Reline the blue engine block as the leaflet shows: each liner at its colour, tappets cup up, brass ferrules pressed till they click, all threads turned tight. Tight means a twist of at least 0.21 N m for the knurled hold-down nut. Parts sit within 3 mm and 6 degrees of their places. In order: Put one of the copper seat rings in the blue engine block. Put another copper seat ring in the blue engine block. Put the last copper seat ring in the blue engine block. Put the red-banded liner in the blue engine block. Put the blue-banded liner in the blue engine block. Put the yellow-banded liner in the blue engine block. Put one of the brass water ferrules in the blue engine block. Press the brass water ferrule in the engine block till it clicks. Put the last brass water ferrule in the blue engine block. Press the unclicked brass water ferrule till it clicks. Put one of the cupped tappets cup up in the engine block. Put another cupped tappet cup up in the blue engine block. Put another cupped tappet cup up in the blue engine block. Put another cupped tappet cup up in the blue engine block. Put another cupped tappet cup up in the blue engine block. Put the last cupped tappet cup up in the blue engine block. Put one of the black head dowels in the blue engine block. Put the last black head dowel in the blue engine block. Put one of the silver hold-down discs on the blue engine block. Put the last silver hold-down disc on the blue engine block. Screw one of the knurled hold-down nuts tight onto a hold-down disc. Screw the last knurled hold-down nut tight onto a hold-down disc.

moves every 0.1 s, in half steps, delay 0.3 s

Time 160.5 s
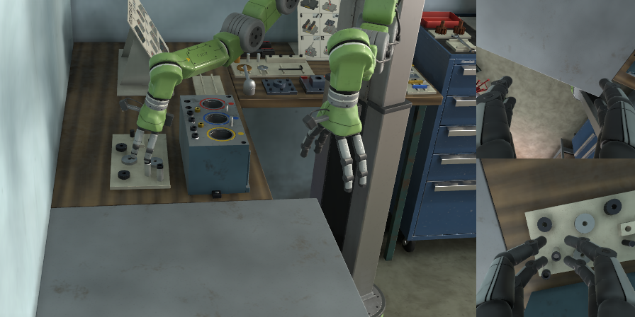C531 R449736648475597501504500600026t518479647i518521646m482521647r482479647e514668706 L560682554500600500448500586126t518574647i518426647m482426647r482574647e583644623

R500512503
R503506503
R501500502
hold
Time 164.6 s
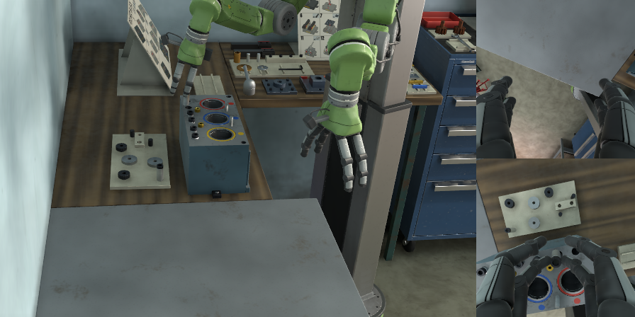C531 R474703684475597501504500600026t518479647i518521646m482515648r482485648e540666738 L560682554500600500448500586126t518574647i518426647m482426647r482574647e583644623

R501502504
R502504506
R502508506
R503510503
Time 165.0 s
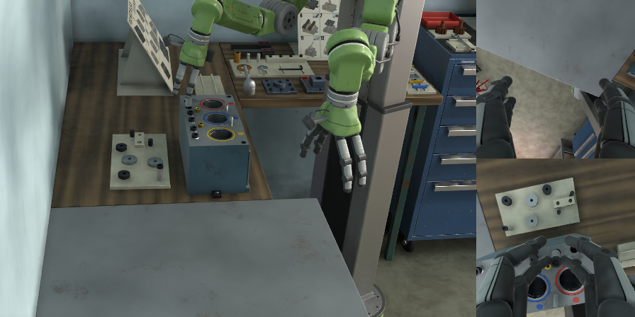C531 R474704684475597501504500600026t518479647i518521646m482515648r482485648e540666738 L559683554500600500448500586126t518574647i518426647m482426647r482574647e583644623

R501510502
R500508503
R500504503
hold
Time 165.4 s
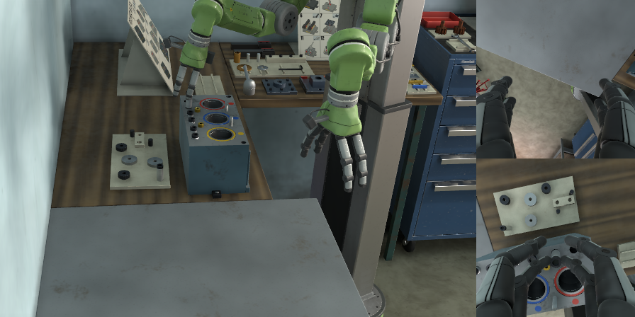C531 R474706685475597501504500600026t518479647i518521646m482515648r482485648e540667738 L560682554500600500448500586126t518574647i518426647m482426647r482574647e583644623

hold
hold
R503508503
R501516502
